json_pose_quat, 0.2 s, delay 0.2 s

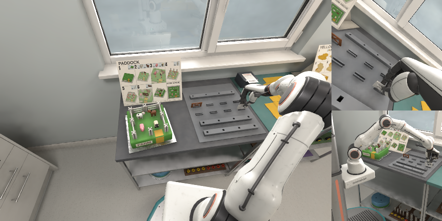R 726 -257 63, 0 0 -100, 96 29 0, 0, tips 21 56 176, 33 77 178, 9 77 178, -14 57 90, -30 57 81. Base. Camera 19 166 744, 64 9 -76, 14 -99 0
{"arm": {"position": [0.726, -0.257, 0.063], "rotation": [0.000, 0.594, 0.805, -0.001], "gripper": 0.000, "thumb": [0.021, 0.056, 0.176], "index": [0.033, 0.077, 0.178], "middle": [0.009, 0.077, 0.178], "ring": [-0.014, 0.057, 0.090], "little": [-0.030, 0.057, 0.081]}, "base": [0.000, 0.000, 0.000]}

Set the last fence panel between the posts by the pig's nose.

{"arm": {"position": [0.703, -0.215, 0.106], "rotation": [0.004, 0.594, 0.804, -0.003], "thumb": [0.022, 0.065, 0.173], "index": [0.032, 0.072, 0.176], "middle": [0.009, 0.072, 0.176], "ring": [-0.014, 0.058, 0.084], "little": [-0.029, 0.058, 0.077]}}
